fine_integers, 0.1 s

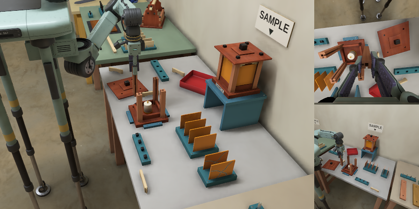R 460 -134 210, 1 1 -100, 11 99 2, 21. Base. Camera 204 -1265 859, 25 77 -59, 95 -30 2
46034,-13382,21002,1785,31281,233,2051,0,0,0

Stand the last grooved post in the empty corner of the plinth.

44495,-15719,20662,206,31375,-26,1084,1,8,2
